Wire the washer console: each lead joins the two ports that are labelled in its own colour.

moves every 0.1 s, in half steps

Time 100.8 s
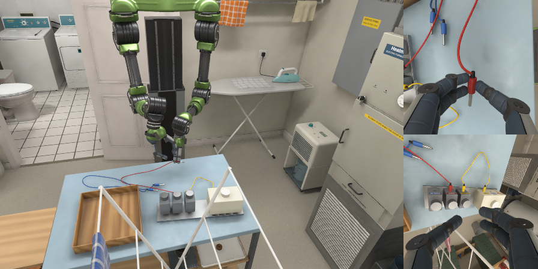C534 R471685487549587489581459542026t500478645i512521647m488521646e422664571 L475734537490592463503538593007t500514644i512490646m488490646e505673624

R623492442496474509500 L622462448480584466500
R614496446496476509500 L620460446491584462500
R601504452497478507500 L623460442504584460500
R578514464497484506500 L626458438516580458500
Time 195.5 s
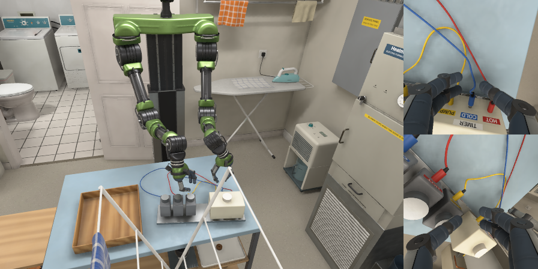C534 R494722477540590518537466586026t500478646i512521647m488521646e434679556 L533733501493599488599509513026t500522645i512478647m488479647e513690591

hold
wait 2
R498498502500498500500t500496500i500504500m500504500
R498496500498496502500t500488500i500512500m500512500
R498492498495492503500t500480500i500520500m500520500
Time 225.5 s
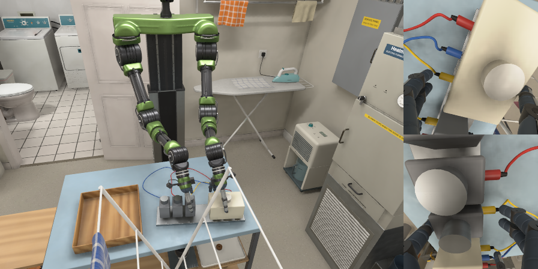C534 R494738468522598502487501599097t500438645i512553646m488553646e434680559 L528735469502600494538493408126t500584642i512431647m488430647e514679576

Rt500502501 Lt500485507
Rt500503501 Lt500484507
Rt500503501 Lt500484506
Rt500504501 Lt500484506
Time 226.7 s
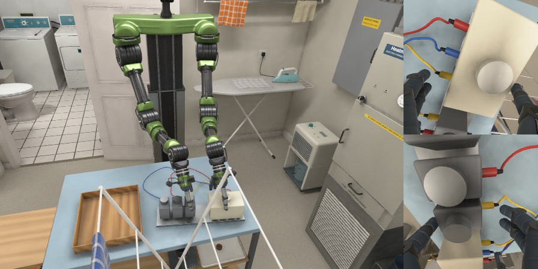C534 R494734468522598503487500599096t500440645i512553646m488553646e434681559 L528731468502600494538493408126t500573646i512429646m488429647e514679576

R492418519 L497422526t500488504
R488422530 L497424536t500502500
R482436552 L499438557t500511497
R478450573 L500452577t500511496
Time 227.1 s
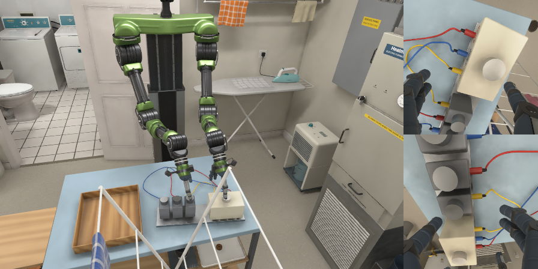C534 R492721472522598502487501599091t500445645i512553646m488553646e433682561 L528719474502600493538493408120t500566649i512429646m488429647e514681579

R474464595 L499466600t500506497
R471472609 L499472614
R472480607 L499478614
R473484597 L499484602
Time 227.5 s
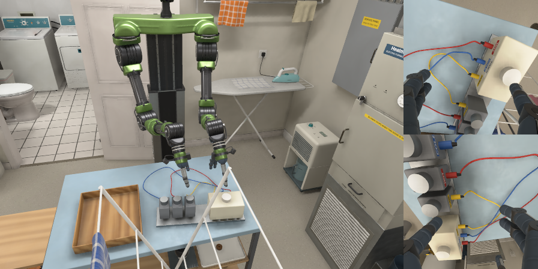C534 R488716487522598502487501599091t500445645i512553646m488553646e428691572 L528714490502600493538493408126t500572646i512429646m488429647e513690591

R480488574 L500490577
R486492550 L500494553
R491496527 L500496531
hold
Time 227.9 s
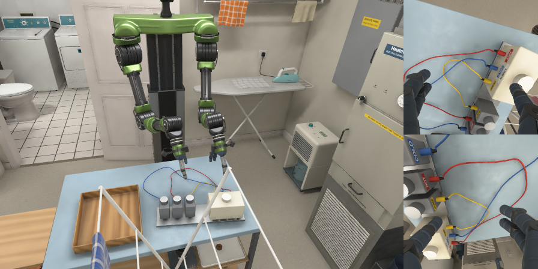C534 R485715497522598502487501599091t500445645i512553646m488553646e425694579 L528712500502600494538493408126t500572646i512429646m488429647e513694599

hold
R499498504
hold
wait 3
L498500498
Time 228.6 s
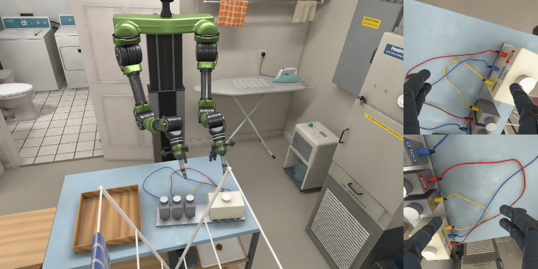C534 R485715498522598502487500599091t500445645i512553646m488553646e425694579 L528712501502600494538494408126t500572646i512429646m488429647e513694599

hold
L498500498
L498500500
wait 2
L500500500500496500500t500497500i500505500m500504500
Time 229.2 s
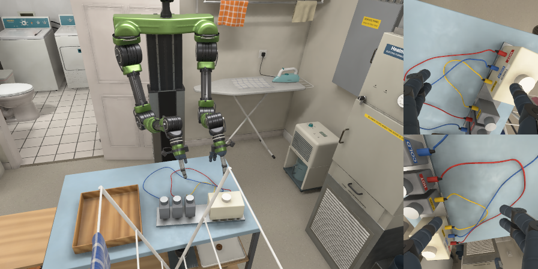C534 R485715498522598502487500599091t500445645i512553646m488553646e425694579 L528713500502600494538494408126t500572646i512429646m488429647e513694599

L500500500500494500500t500489500i500513500m500512500
L503502496502488500500t500489500m500512500
L503504494502482500500t500490500i500512500m500511500
L506506491504474501500t500490499i500512500m500511500
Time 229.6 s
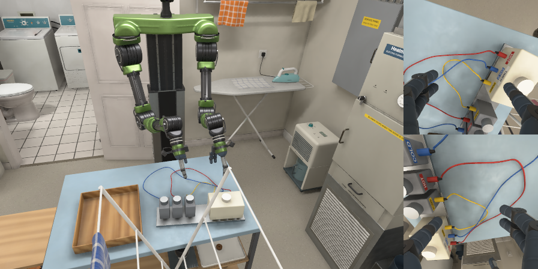C534 R485715498522598502487501599091t500445645i512553646m488553646e425694579 L529713500502600495543494410102t500561646i512442647m488441647e513693597

L506508489504470503500t500490499i500512500m500511500
L507508487504466503500t500490500i500512500m500511500
L509508487502466502500t500488500i500512500m500511500
L508508489502466502500t500488500i500512500m500512500
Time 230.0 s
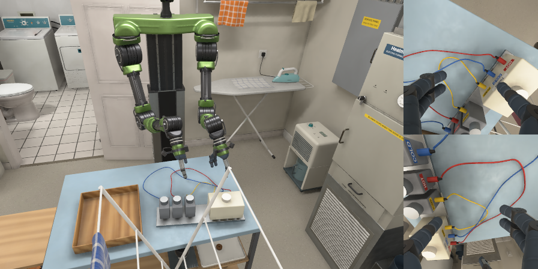C534 R485715498522598502487500599091t500445645i512553646m488553646e425694579 L530715498501600497559497419077t500549646i512456647m488454647e512691594

L508508489502466500500t500489500i500512500m500512500
L506510489504466503500t500488500i500512500m500512500
L504512489504466503500t500488500i500512500m500512500
L504512491504466503500t500488500i500512500m500512500
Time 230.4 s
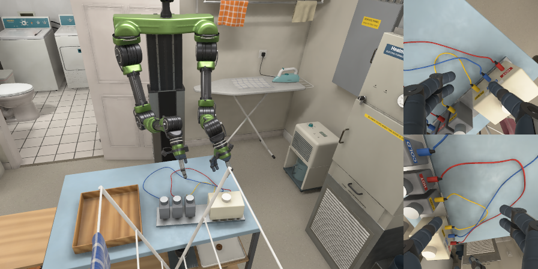C534 R485715498522598502487501599091t500445645i512553646m488553646e425694579 L531716496500600499573499432050t500535646i512469647m488467647e512689590

L505512493502466502500t500488500i500505500m500512500
L505514493502466502500t500495500i500505500m500506500
L505512493502466502500t500494500i500504500m500505500
L506514491502466502500t500496499i500505499m500503499
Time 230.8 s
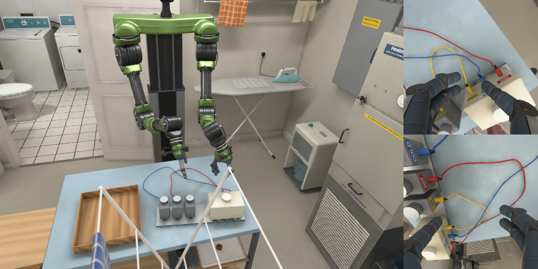C534 R485715498522598502487501599091t500445645i512553646m488553646e425694579 L532719494499600500585501447031t500525646i512477647m488477647e512687586

L503514493502466502500t500487496i500510497m500510497
L504514491501466504500t500496499i500503499m500504499
L503514493501466504500t500501501i500499501m500499501
L506512491501466504500
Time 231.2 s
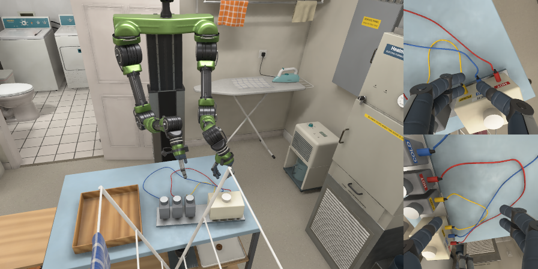C534 R485715498522598502487501599091t500445645i512553646m488553646e425694579 L533721492497600501593503464019t500518644i512482645m488483646e513684583

L505514493501466504500i500497501m500496501
L505514493501466504500
L503514493501466504500
L503514493502466502500
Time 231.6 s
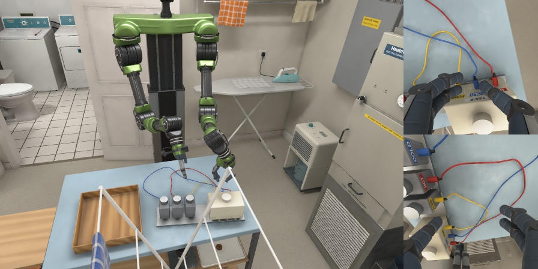C534 R485715498522598502487501599091t500445645i512553646m488553646e425694579 L534724491494600501598506482025t500522646i512479646m488479647e513682579

L503514493502466502500
L505514493499466504500
L505516493499468504500
L504520491499472504500
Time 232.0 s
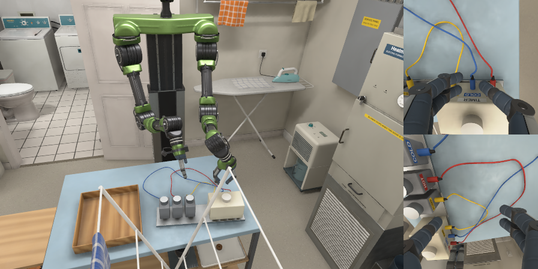C534 R485715498522598502487501599091t500445645i512553646m488553646e425694579 L534727489492600500600508501025t500522646i512479646m488479647e514678575

L502526488500478502500
L503532486500484502500
L502532488
L502528490
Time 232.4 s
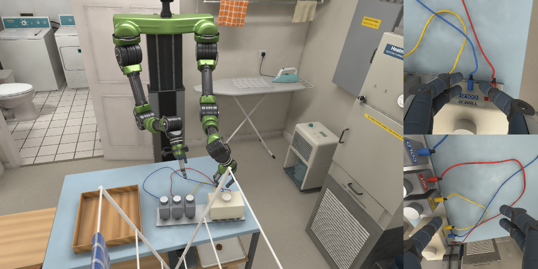C534 R485715498522598502487501599091t500445645i512553646m488553646e425694579 L535732487491600499599509511025t500522646i512479646m488479647e515675572

L501520494
hold
hold
hold
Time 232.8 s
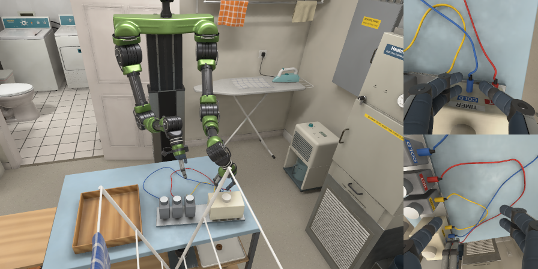C534 R485715498522598502487501599091t500445645i512553646m488553646e425694579 L535734486491600499599509512025t500522646i512479646m488479647e515674571

hold
L498504500496500499500
L499512496492500499500
L498524491486500497500
L498530487482500497500
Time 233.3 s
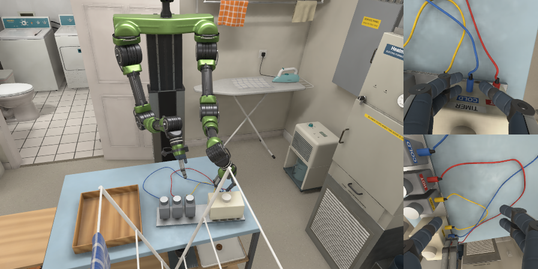C534 R485715498522598502487500599091t500445645i512553646m488553646e425694579 L535737484492599494599509511025t500522646i512479646m488479647e515675572

L496532491
L497526495490500498500
L496522499
L498516502
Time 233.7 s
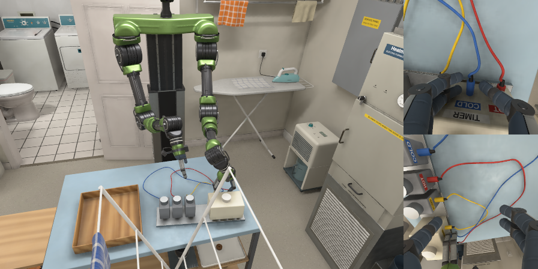C534 R485715498522598502487500599091t500445645i512553646m488553646e425694579 L535741483493599489599509511025t500522646i512479646m488479647e514677574

hold
hold
hold
Lt500495500i500504500m500504500
Li500505500m500505500
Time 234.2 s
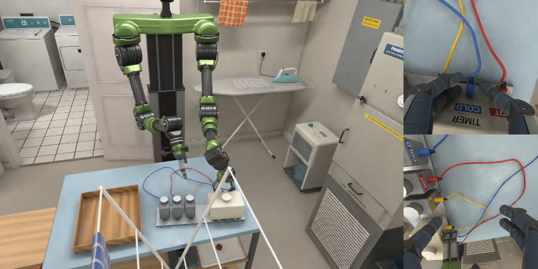C534 R485715498522598502487500599091t500445645i512553646m488553646e425694579 L535742483493599489599509511024t500521646i512480646m488479647e514677574

Lt500494500m500505500
Lt500494500i500505500m500505500
Lt500495500i500505500m500505500
Lt500494500i500505500m500505500
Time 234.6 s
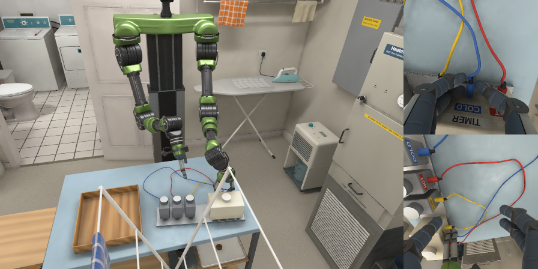C534 R485715498522598502487500599091t500445645i512553646m488553646e425694579 L535742483493599489599509511012t500515646i512486647m488485647e514677574

Lt500500499i500505500m500505500
Li500505500m500501500
Lt500501499i500506500m500500499
Li500506499
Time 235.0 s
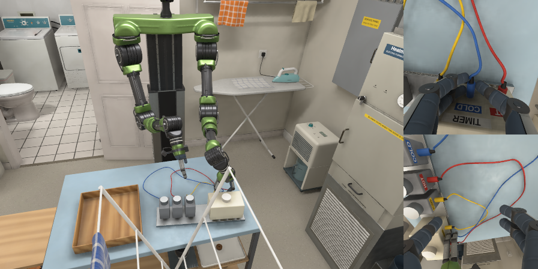C534 R485715498522598502487501599091t500445645i512553646m488553646e425694579 L534742483493599489599509511011t500516646i512490647m488487647e514677574

Li500507500
Li500507499
Lt500486494i500512494m500510496
Lt500473486i500522488m500521491
Lt500465477i500529482m500528486
Lt500466478
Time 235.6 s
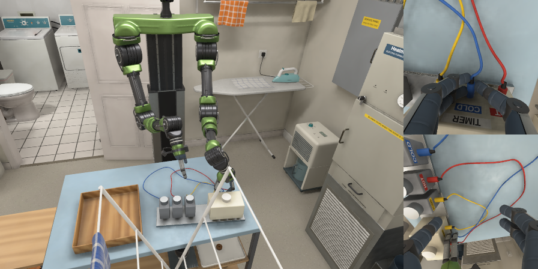C534 R485715498522598502487500599091t500445645i512553646m488553646e425694579 L535742483493599489599509511005t500513644i512492647m488489645e514677574

hold
hold
hold
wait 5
L500500500
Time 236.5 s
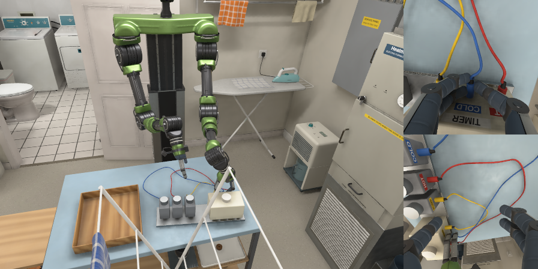C534 R485715498522598502487500599091t500445645i512553646m488553646e425694579 L535742483493599489599509511005t500512644i512492647m488489645e514677574

L500500498
L499498496
L499498494
L500498492
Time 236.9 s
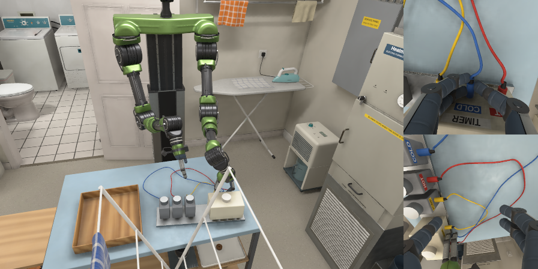C534 R485714498522598502487501599091t500445645i512553646m488553646e425694579 L535742483493599489599509511005t500512644i512492647m488489645e514676573

hold
L500498490
L500498490
L500498488
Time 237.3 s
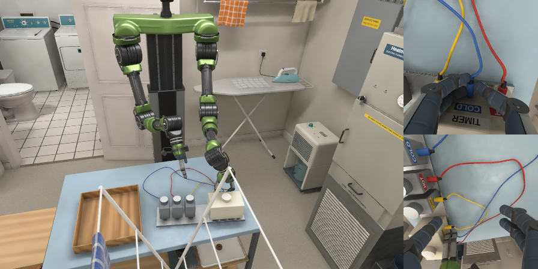C534 R485714498522598502487501599091t500445645i512553646m488553646e425694579 L535742483493599489599509511004t500512643i512492647m488489646e514675572

hold
hold
hold
L501498496
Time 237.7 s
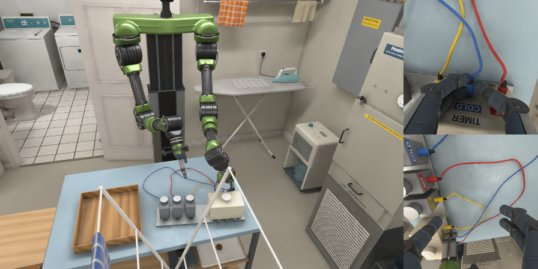C534 R485714498522598502487501599091t500445645i512553646m488553646e425694579 L535742483493599490599509511004t500512643i512492647m488489646e514675572

L500498500
L499498504
L499498504
L497498504
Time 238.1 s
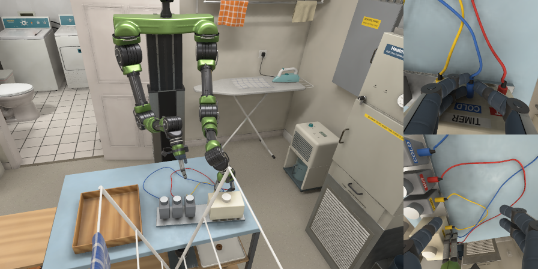C534 R485715497522598502487500599091t500445645i512553646m488553646e425694579 L535742483493599489599509511004t500512643i512492647m488489646e514676573

L497498504t500469480m500526486
Lt500477488i500519489m500518491
Lt500495498i500502497m500503498
Lt500508502i500489500m500492501
Lt500511502i500488500m500490501
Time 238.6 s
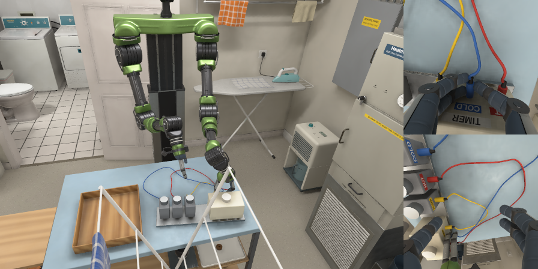C534 R485715498522598502487500599091t500445645i512553646m488553646e425694579 L535742483493599489599509511009t500513644i512488647m488487646e514677573

Lt500512502i500488500m500490501
Lt500507501i500493499m500494500
Lt500502500i500498500m500498500
Lt500499500m500501500
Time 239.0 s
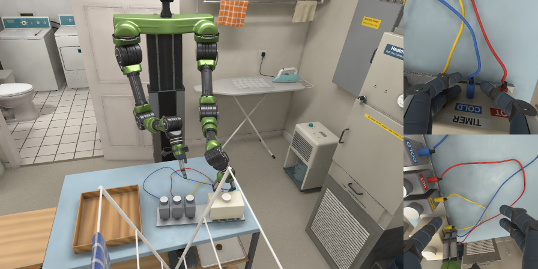C534 R485715498522598502487501599091t500445645i512553646m488553646e425694579 L535742483493599489599509511028t500523645i512478647m488478647e514677573

Li500501500
Li500501500
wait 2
L499492504
L500486508
L501476516
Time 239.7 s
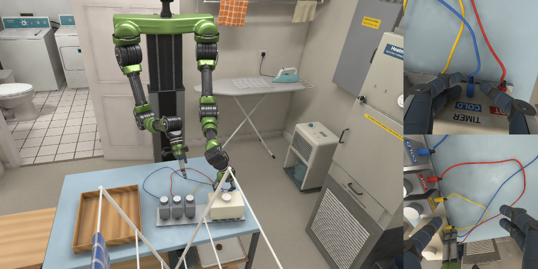C534 R485715498522598502487500599091t500445645i512553646m488553646e425694579 L535741483493599489599509511026t500522645i512479646m488479647e514677574

L499466528
L495454546
L494448564
L490440584
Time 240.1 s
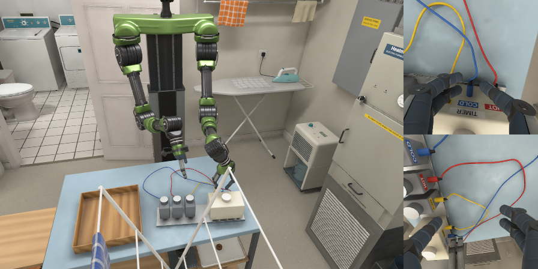C534 R485715498522598502487500599091t500445645i512553646m488553646e425694579 L534734490493599488599509511026t500522645i512479646m488479647e514682580

L488436593
L486436595
L485440587
L489452567
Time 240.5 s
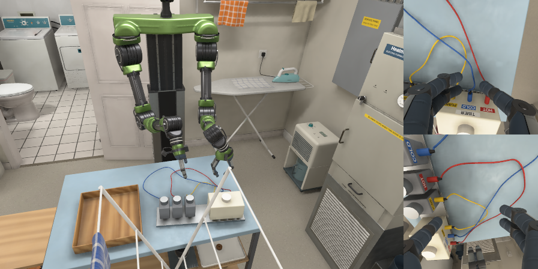C534 R485715498522598502487500599091t500445645i512553646m488553646e425694579 L532725505493599488599509511026t500522645i512479646m488479647e513690592

L491464547
L495480528
hold
hold
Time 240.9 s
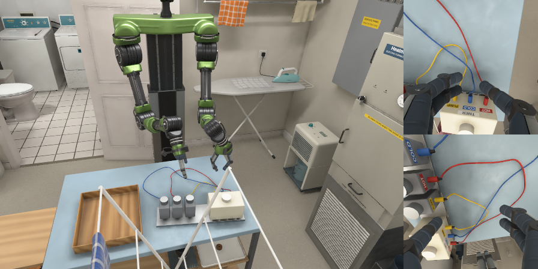C534 R485715498522598502487500599091t500445645i512553646m488553646e425694579 L532721509493599489599509511026t500522645i512479646m488479647e512692595

hold
hold
hold
hold
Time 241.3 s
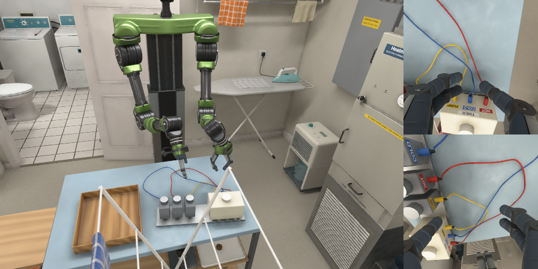C534 R485715498522598502487501599091t500445645i512553646m488553646e425694579 L532721509493599489599509511026t500522645i512479646m488479647e512692595

hold
hold
hold
hold
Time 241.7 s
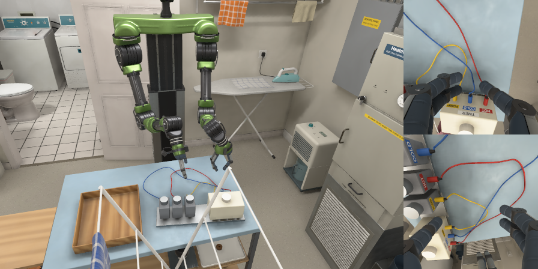C534 R485715498522598502487501599091t500445645i512553646m488553646e425694579 L532721509493599489599509511026t500522645i512479646m488479647e512692595

done
